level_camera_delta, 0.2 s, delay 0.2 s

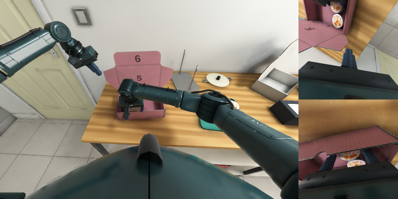R -83 504 374, 0 97 25, -100 2 -8, 78. L -252 339 476, 33 93 17, -94 35 -7, 0. Base. Head 0 49. Camera 535, 0 75 66, 100 0 0

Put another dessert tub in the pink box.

R510437498 L500500500 B500500500
